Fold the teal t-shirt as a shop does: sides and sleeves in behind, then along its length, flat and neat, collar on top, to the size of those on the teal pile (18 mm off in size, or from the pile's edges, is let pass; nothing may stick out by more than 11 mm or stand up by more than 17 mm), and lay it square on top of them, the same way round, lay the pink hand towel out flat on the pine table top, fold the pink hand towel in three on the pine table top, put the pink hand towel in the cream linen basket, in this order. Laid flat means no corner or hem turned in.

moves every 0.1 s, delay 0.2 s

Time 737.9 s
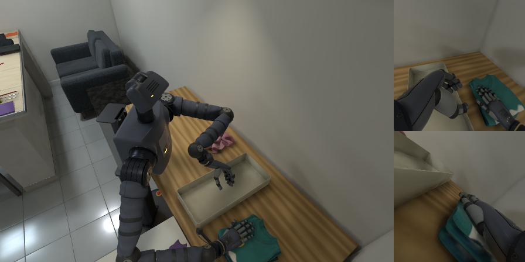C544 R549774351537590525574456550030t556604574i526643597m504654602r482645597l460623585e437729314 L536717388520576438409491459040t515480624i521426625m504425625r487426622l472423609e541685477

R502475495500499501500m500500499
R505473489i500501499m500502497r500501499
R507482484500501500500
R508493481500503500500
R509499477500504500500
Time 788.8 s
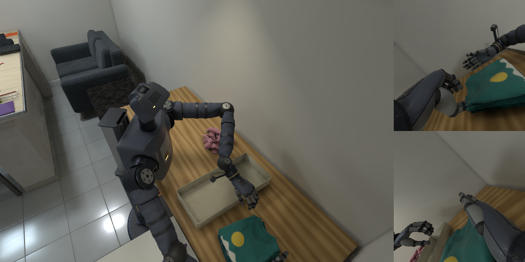C544 R569741326497504600600491504028t556604575i527644597m505650606r482645597l460623585e481734320 L561736373527588462442547566030t515476624i521431625m504431625r488431622l472428610e542684487

R498495496485498498500e495493490 L496493498496489506500e500502492
R498494495485498498500 L496493497496489506500
R498495496485498498500 L495495498496489507500
R498494497485498497500 L496495498497489507500
R498495497485498497500 L496495497497490506500
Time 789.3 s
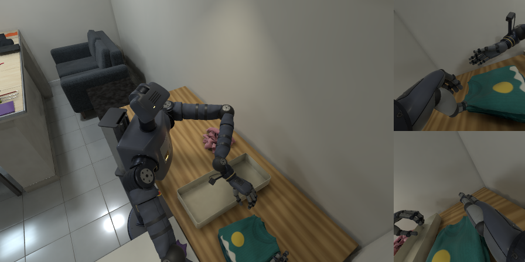C544 R568739324493532595599489510028t556604575i527644597m505650606r482645597l460623585e480729315 L558732372525589461424542549030t515476624i521431625m504431625r488431622l472428610e542685482

R497496497485498498500 L496495498497489506500
R497496497485498498500 L496495498496489506500
R497495498485498497500 L496495498496489506500e499501489
R498495498485498497500 L496496498497489506500e499499488
R497497498485498498500 L496496498497489506500e498500487
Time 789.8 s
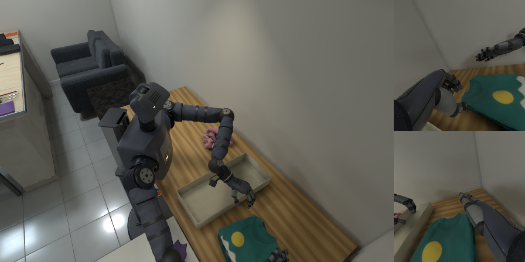C544 R567738321492558581598489518028t556604575i527644597m505650606r482645597l460623585e477725311 L556730371521589460411535529030t515476624i521431625m504431625r488431622l472428610e541687477

R497497499486498498500 L496496498496489507500
R497496499486498497500 L496496497496489507500
R497496499485498497500 L496497498497489506500
R497497499485498498500 L495497498497489506500
R497497499485498498500 L495497497496489506500
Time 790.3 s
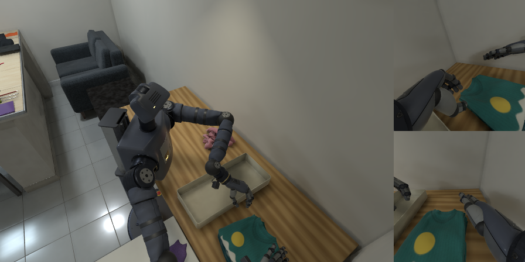C544 R565736320493579561596489525028t556604575i527644597m505650606r482645597l460623585e474721307 L554728370519589458403524506030t515476624i521431625m504431625r488431622l472428610e540688471

R497497500485498498500 L496498497496489506500
R497497500485498497500 L496498498497489506500
R497498500485498497500 L496498498497490506500
R497499500486498498500 L496498498496489506500e496500488
R497499501486498498500 L496499497496489507500e497492490
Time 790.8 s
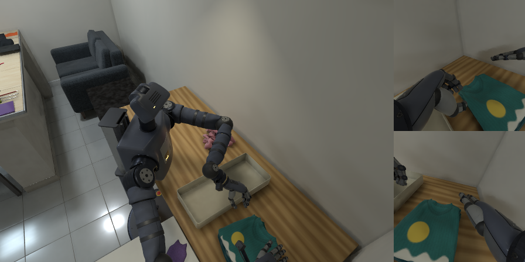C544 R564736318495594535595493531028t556604575i527644597m505650606r482645597l460623585e470718304 L551726368518588456402512485030t515476624i521431625m504431625r488431622l472428610e539691464

R496499501485498498500 L496499497497490507500e497489490
R496499501486498498500 L496499498497490506500e497494491
R497498500488498498500 L496499498497491505500
R498500500491499498500 L497500498498493504500
R499500501494499499500 L498500499499495502500e498496495
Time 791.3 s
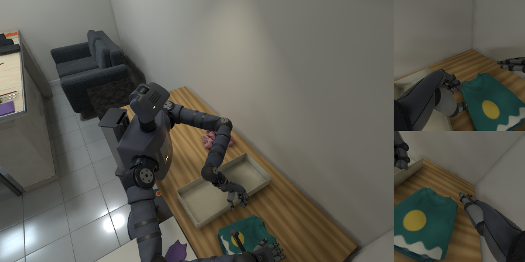C544 R562736317498600509593498535028t556604575i527644597m505650606r482645597l460623585e467715302 L549726367516587453406499465030t515476624i521431625m504431625r488431622l472428610e537688458

R499500501497499500500 L499500500499498501500
hold
hold
hold
R497500503 L501499503501502499500
R494500506500499499500 L501499506503505498500
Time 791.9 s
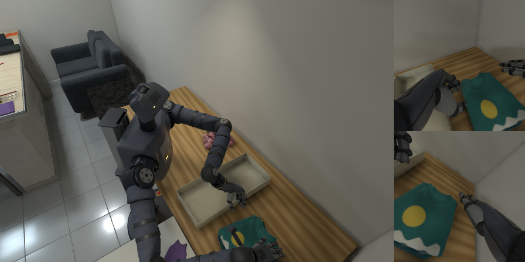C544 R561735317500600501593500537028t556604575i527644597m505650606r482645597l460623585e466714301 L548726366516586452409495459030t515476624i521431625m504431625r488431622l472428610e536688456

R491501509 L501500509504508498500
R488501512501498498500 L502500512505510497500
R486502513501497498500 L503500514506512496500
R486503514501497499500 L502500514506513496500
R487503514501498499500 L503500514506513496500e505492519
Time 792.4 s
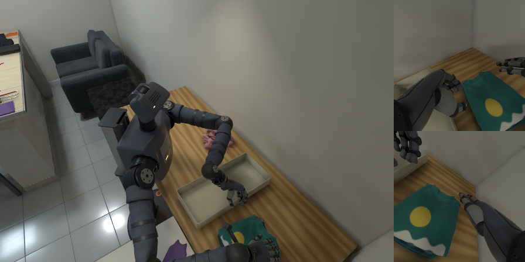C544 R558736321502600501592498539028t556604575i527644597m505650606r482645597l460623585e461714300 L549726370514589456405500470030t515476624i521431625m504431625r488431622l472428610e538686461

R487503514501498498500 L504500514506513495500e504489519
R487504513501497498500e484492495 L504501513507514495500
R488505513501497498500e486491496 L504501512507514496500
R490505512501497498500 L504501511507513496500
R491505512501497499500 L504501510506513496500
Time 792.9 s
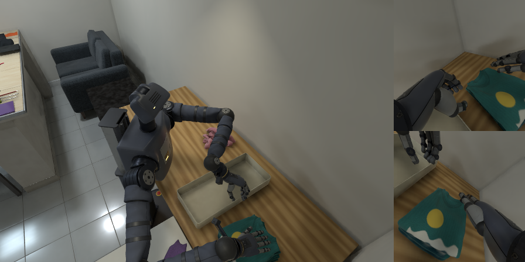C544 R550738328505600503590494543028t556604575i527644597m505650606r482645597l460623585e453712298 L551726378512592464401511496030t515476624i521431625m504431625r488431622l472428610e540682472

R492505511501497499500 L505501509505514495500
R493505510501497499500 L506503509504514493500
R494505510501497499500 L506505509503513492500
R494506510501496499500 L506508509503513492500
R495507509501496499500 L507510509502513493500
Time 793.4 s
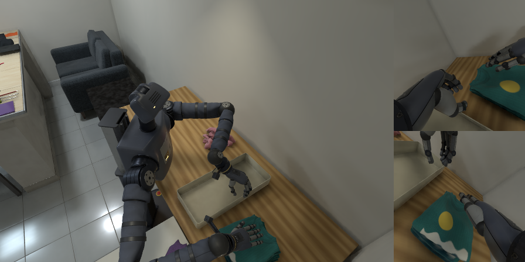C544 R545741335508600505587491548028t556604575i527644597m505650606r482645597l460623585e447710297 L553727383513595471405520524030t515476624i521431625m504431625r488431622l472428610e542679482

R495507508501497499500 L508511509502513493500
R495508508501497499500 L507511508502513492500
R495509507500496499500 L506511508502513492500e499502516
R495510507500496499500 L506510507502513492500e499501517
R496511507501496499500 L505509505502513492500e499502516
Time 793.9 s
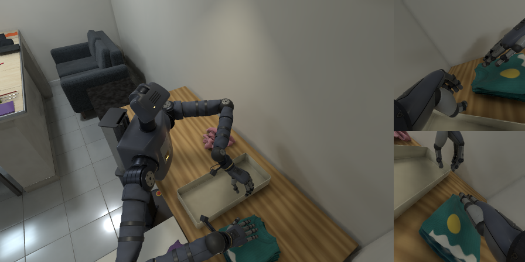C544 R543745340509599507584488554028t556604575i527644597m505650606r482645597l460623585e445709296 L558733388520594472418532548030t515476624i521431625m504431625r488431622l472428610e542682493

R496513507501497499500 L503507504502513492500e498502511
R496515507501497499500e497506501 L501504503502512493500e500500510
R497518506 L501501501501507496500
R497521505
R498520505
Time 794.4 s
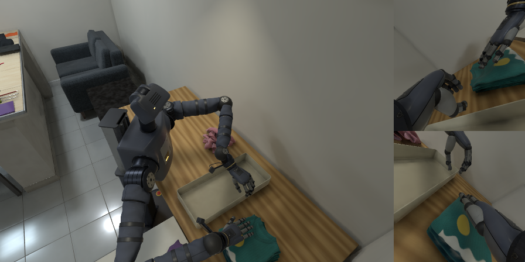C544 R540751344511599509579486559028t556604575i527644597m505650606r482645597l460623585e443711297 L560737391527592470438540567030t515476624i521431625m504431625r488431622l472428610e541682500

R499514503
R499508501
R500503501
hold
hold
